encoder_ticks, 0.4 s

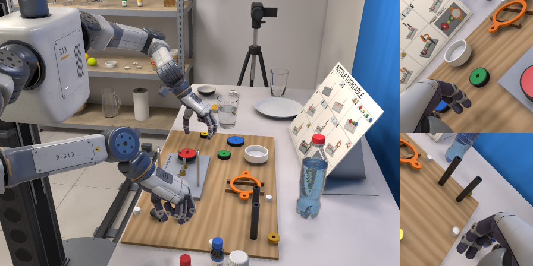R joints 55 80 -70 127 49 -55 49, 470 -309 103, 0 0 -100, 99 14 0, 22, tips 15 29 124, 24 66 125, 6 66 125, -10 40 66, -21 39 60. L joints 54 60 -76 130 33 -68 63, 458 187 61, 0 0 -100, -98 21 0, 67, tips 15 -6 124, 24 -87 125, 6 -88 125, -10 -40 63, -21 -39 59. Torso joints 647. Camera 632 -1004 689, -13 88 -46, 99 14 0
2672,2954,1254,3489,2607,1423,2606,22,15,29,124,24,66,125,6,66,125,-10,40,66,-21,39,60,2658,2736,1179,3522,2418,1279,2765,67,15,-6,124,24,-87,125,6,-88,125,-10,-40,63,-21,-39,59,647

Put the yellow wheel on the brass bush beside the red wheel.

2671,2954,1253,3488,2606,1423,2606,22,16,29,124,24,66,125,6,66,125,-10,40,66,-21,39,59,2639,2835,1182,3478,2455,1410,2694,67,15,-6,124,24,-87,125,6,-88,125,-10,-40,66,-21,-39,59,647
